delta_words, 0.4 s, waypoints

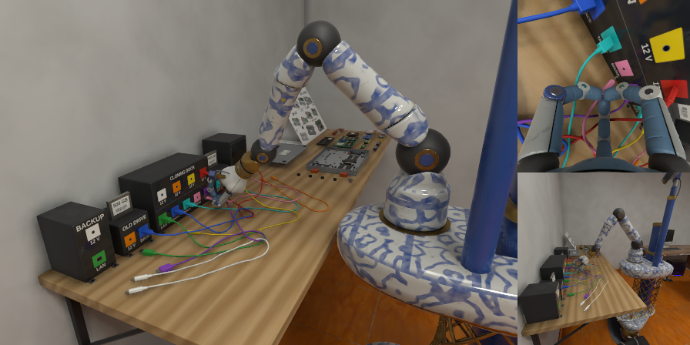R -160 446 1005, -65 69 31, 7 -35 93, 4, tips 0 -11 133, 8 4 132, -9 6 133. Base. Camera 494, -1 34 94, 100 4 0

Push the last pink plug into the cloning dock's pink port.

R left 16 down 7 away 9 cw 2 close 2t500501499i499500499m501498499 B500500500
